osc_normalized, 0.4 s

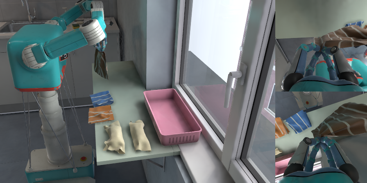R 366 -13 286, 2 16 -99, 86 51 10, 2, tips 0 -9 124, 7 0 125, 0 6 121, -8 0 124. L 357 189 284, -1 -14 -99, 73 -68 9, 1, tips 0 6 122, 13 0 119, 0 -8 123, -9 0 124. Base. Camera 376 -1494 768, 12 88 -47, 99 -15 -1

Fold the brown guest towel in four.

[-0.011, 0.005, 0.020, 0.002, -0.012, 0.023, 1.00, 0.000, 0.000, 0.000, 0.000, 0.000, 0.000, 0.000, 0.000, 0.000, 0.000, 0.000, 0.000, 0.000, 0.005, 0.016, -0.004, 0.002, -0.008, 1.00, 0.000, 0.000, 0.000, 0.000, 0.000, 0.000, 0.000, 0.000, 0.000, 0.000, 0.000, 0.000, 0.000, 0.000, 0.000]
